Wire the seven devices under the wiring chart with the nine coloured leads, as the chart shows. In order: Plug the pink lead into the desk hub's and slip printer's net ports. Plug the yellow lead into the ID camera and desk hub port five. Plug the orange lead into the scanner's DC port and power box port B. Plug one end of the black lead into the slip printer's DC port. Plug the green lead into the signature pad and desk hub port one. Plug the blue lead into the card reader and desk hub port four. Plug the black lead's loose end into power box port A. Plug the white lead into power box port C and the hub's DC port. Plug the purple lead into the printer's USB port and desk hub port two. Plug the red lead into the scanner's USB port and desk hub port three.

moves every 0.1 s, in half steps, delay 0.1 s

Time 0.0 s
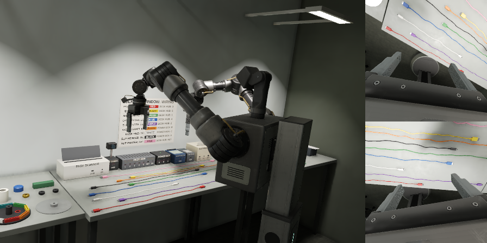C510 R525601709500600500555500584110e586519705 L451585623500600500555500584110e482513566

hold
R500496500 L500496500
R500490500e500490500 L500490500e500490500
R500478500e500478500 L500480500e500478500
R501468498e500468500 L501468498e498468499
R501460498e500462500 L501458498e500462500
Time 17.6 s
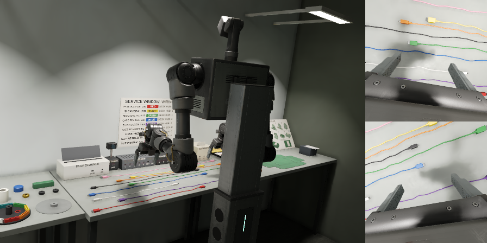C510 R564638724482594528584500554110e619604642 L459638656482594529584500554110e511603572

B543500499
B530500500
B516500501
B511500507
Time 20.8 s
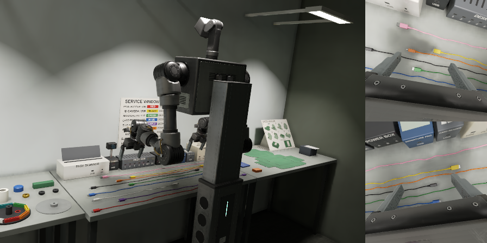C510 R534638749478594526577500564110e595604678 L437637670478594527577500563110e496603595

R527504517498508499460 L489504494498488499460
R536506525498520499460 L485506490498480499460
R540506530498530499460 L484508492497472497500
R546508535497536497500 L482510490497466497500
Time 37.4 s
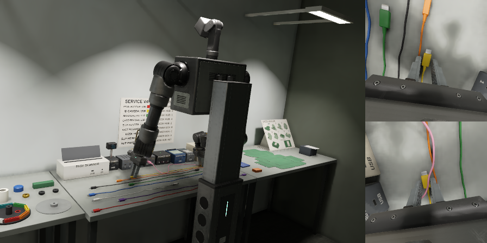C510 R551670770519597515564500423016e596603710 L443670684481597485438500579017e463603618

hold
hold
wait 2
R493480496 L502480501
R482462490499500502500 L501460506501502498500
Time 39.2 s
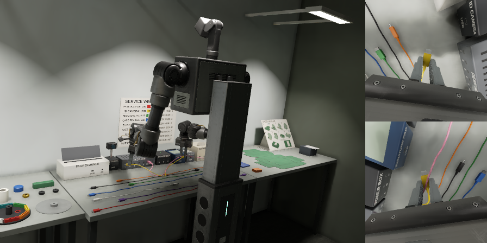C510 R514652751504599514597500476016e584604712 L434653690485599500499500600016e465604616

R426494464499460502500 L478496508500538497500
R428496464500460500500 L480498509500538500500
R427498466502460501500 L480500509502538501500
R426500464502460501500 L478500511500540503500
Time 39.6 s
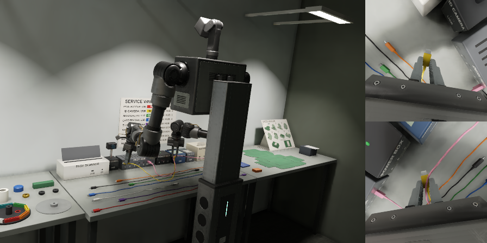C510 R500651743500599514600500505016e574603712 L430652692486599503526500597016e467604618

R426502464502462501500 L475502511500538503500
R423504465503460503500 L474502510502538504500
R424506466503462503500 L475506511503538503500
R424508466505462504500 L478508511503540503500
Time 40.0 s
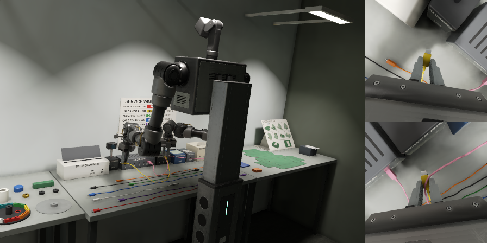C510 R484651736495599515595500532016e564602712 L425652694486599508551500586016e468604620

R422514466506460502500 L477512512503540505500
R419518469506462505500 L474516512505538507500
R418526471506468505500 L469522516506532505500
R421534473505476507500 L469528516506526505500
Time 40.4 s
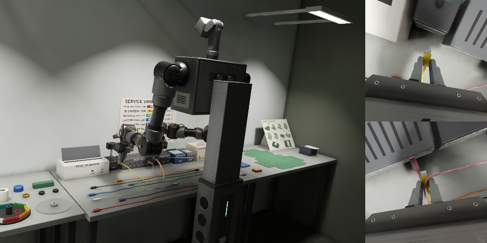C510 R469655730489598517583499555016e553599712 L420655697486598514572500569016e469604622

R439536483503488505500 L472534515505516504500e473496504
R460532492e465484508 L479534513505508504500
R480520496502498504500 L488522508
R491506498500498503500 L496508505
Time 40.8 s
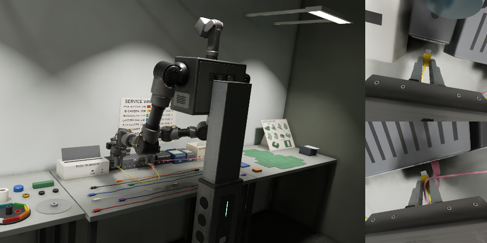C510 R459661728487597519579499561016e543595712 L415661699485597518579501562016e464603624

hold
hold
hold
hold
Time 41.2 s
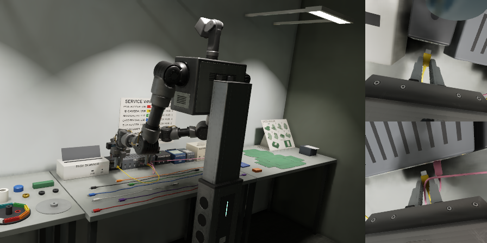C510 R458662728486597519579499562016e543595713 L415662700485597519579500561016e464603624

hold
R492500504 L497500500
R487500510 L494500501
R488498508499500502500 L489500504
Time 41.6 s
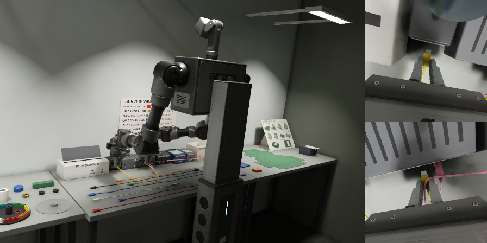C510 R457662728485597519579500562016e542594713 L415662700485597519579500562016e464603624

R493498505 L485500506498500499500
R495500503 L486500507
R493500505e491492511 L491500508
R492498506 L492500509
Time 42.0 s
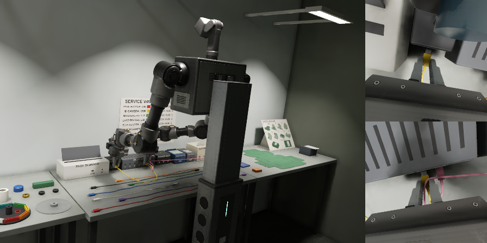C510 R456663730485597519578500562016e540593714 L412662701485597519579500562016e462602626

R491498511 L491500511
R487498513 L490500512
R484498516 L486500517
R482500519 L483500520
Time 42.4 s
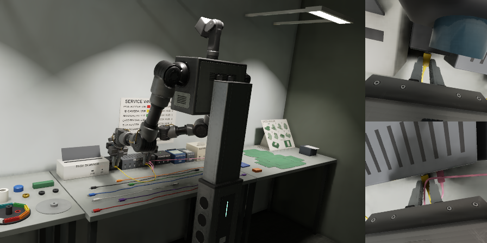C510 R455662731486597518578500562016e538592715 L411662702486597518579500561016e460601628

R479500522 L482500522
hold
hold
R486500514
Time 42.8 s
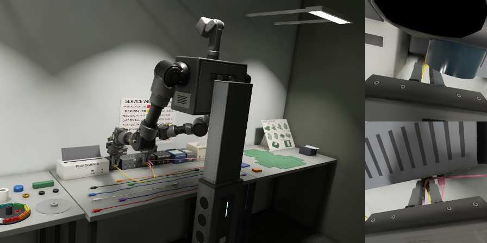C510 R454662732487598518578500562016e536590715 L410662704486598517579500561016e459600631

hold
L489500514
R490500510 L492500509
R496500502 L499500502
R500500497 L503500497
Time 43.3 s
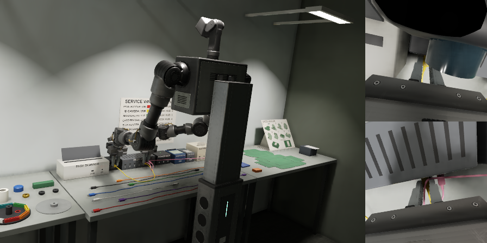C510 R454662732487598518578500562016e536590715 L410662704486597517579500561016e459601630

R500500497
hold
L501500498
hold
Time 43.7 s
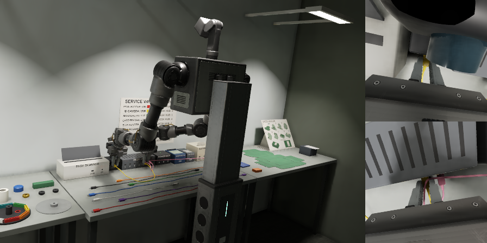C510 R454662732485597519578500562016e538592716 L410662704485597519579500562016e460601629

R500498497500502500510 L501500498500500500510
R498500499500502500508 L501500498500500500508
R497500500 L500500500
hold
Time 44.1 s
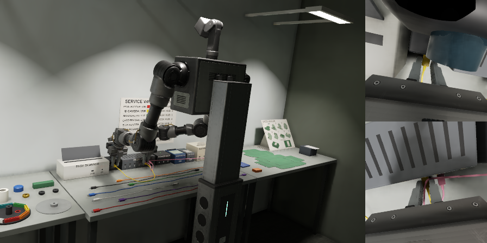C510 R454662732485597519579500562018e538591715 L410662704485597519579501562026e460601628

hold
hold
hold
hold
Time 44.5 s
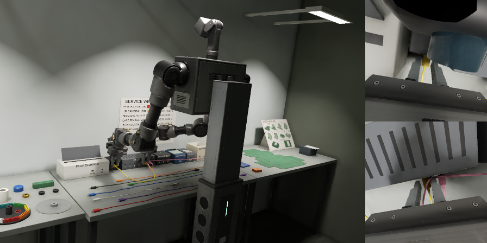C510 R454662732485597519579500561024e537591715 L410662704485597519579500562024e460601629

hold
hold
hold
R513484500 L504484493
R527468502 L508466484500498500500
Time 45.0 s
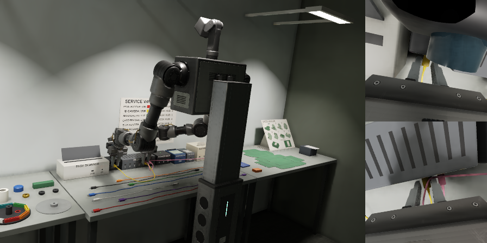C510 R454662732485597519579500561024e538591715 L410662704485597519579500562024e460601629

R555462512500506500500 L515458473500488500500
R580466525500516500500 L520462467498478499500
R598474535498526499500 L519474464498470499500
R605482540498532499500 L518482466498466499500
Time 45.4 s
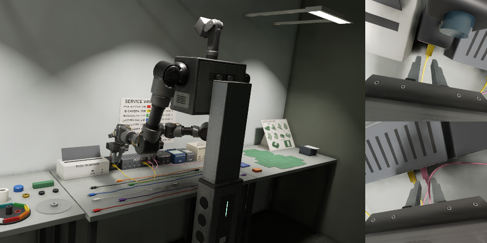C510 R466655735486597520583500556024e549596716 L413654698484597517572500569024e464603625

R606488544498534499500 L515490466498464499500
R608492545498536499500 L512492466498464499500
R609494547498538499500 L512494466498464499500
R611496548500538497500 L514498467498462499500
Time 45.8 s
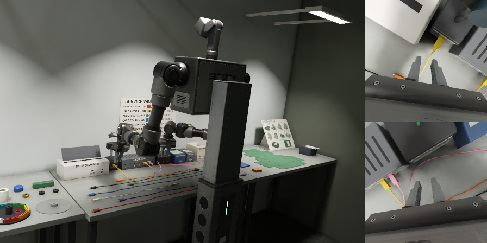C510 R487652744491597521594501535024e566602715 L416652691481597512553500585024e466604619

R608498548500536497500 L514500470500462497500
R605500548498536499500 L513502469500464497500
R605502548498536499500 L511502471500464497500
R605504548498538499500 L511502471498464499500
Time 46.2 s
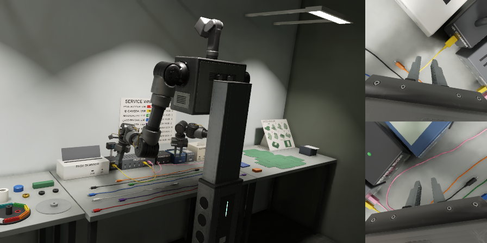C510 R509652753497598521600501510024e581604713 L419652685480598506529500596024e466604613

R605504548498538499500 L511504471498464499500
R605504548500538500500 L511506471498464499500
R605506548500536500500 L511506471501464498500
R605506548498538499500 L510506472501462498500
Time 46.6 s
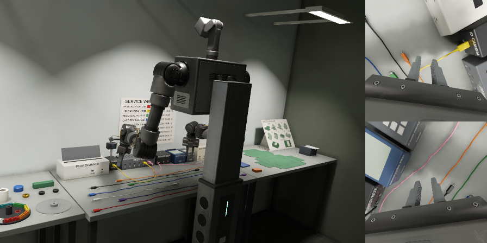C510 R530653763503598520599501484024e592604709 L421653679480598500504500600024e464604609

R604508547498538499500 L512508473500462497500
R604508547500538500500 L510510472498464499500
R603510549500538500500 L512510473498464499500
R603510549500540500500 L510510472501464498500
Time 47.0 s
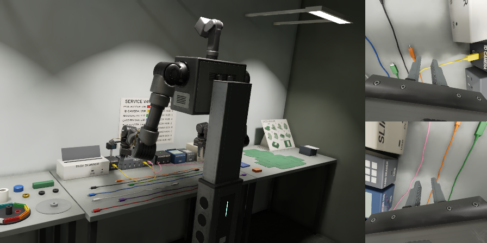C510 R552654773507598517591501458024e597604704 L423655673481598496478500597024e463603605

R600512549498540499500 L510512475501464498500
R597514546498538499500 L509514476501464498500
R592516545500538500500 L509514476500464497500
R583518541500538500500 L508516478500464497500
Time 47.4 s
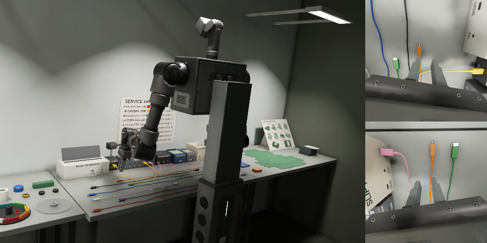C510 R572657782511598514576500435024e596604703 L425657668484598492453500589024e464603602

R566518534500532500500 L507518482500470500500
R545518524500522500500 L505518488500478500500
R524512512500512500500 L501512493
L500506497500496500500
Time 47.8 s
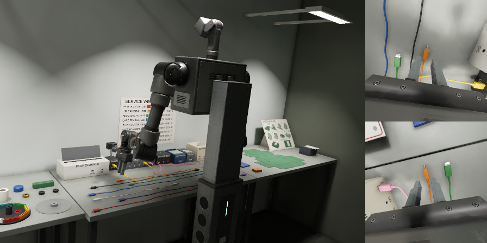C510 R584660788513599511562500421024e595604707 L427661665487599489437500578024e465604601

R500500500
hold
R500500500 L500498500
R500500503503500497497 L500498500497500503497
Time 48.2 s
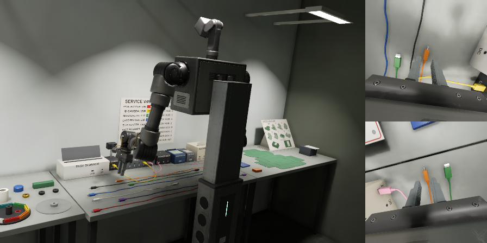C510 R585661788513599511561500421024e594604707 L427661665487599489437500578024e465604601

R500502503506500492500 L500502500495502506500
R502508501509500486500 L498508499491502511500
R504518501511500483500 L498518499489500514500
R504530501511500486500 L497528497489500514500
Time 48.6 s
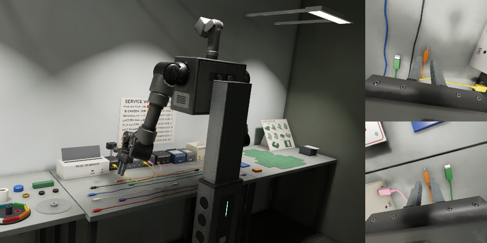C510 R585662789520597515561500421021e599603708 L427662665481597485438500578021e461603600

R503540503e518496507 L497538497
R502538501e500500503 L498538499497500503500
R502528501500500500500e492502501 L501530498
R500518500 L501518498
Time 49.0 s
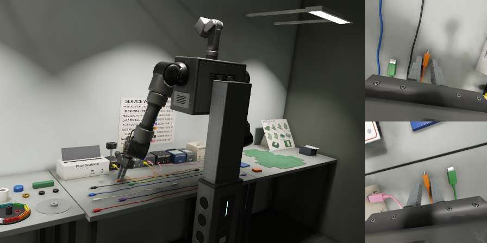C510 R585668789525595519561500421021e604602710 L426668664476595480437500578021e457602602

hold
hold
hold
R501500498500500500479 L500500500500500500479
hold
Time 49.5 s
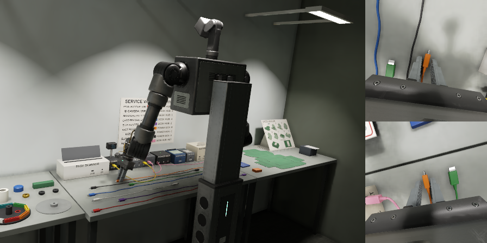C510 R585671789525595519561500421021e602602710 L426671664476595480437500578021e458602603

hold
hold
hold
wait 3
R493480496 L500480503
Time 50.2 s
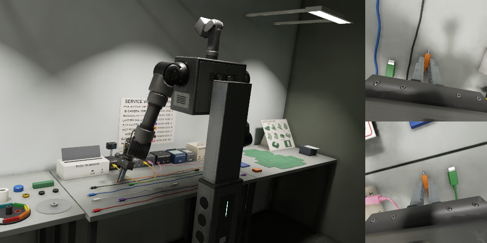C510 R586671789525595519561500421011e603602710 L426671664476595480437500578011e458602603

R482462490499498502500 L501460506501502498500
R463450482497490503500 L498448506503512497500
R445448472496478505500 L495450506504524495500
R432452469496468505500 L491458505505534494500
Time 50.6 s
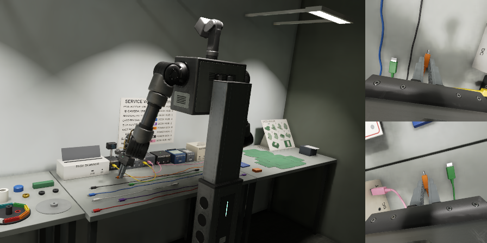C510 R582665787523595519563500422011e604602709 L426664665476595482440500580011e456601601

R430462468493464505500 L488468505504536493500
R427472468493462505500 L486476507502538494500
R427478468495460503500 L485480506501538496500
R426482467496460502500 L485486506501538496500
